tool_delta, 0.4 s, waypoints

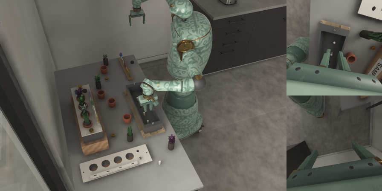R -52 1214 2032, 0 100 0, -95 0 -31, 110. L 32 1270 1093, 1 100 0, -94 1 -33, 26. Base. Camera 1438, 0 72 69, 100 0 0

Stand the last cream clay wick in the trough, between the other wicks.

R500500500 L500500500500500500500 B496517495
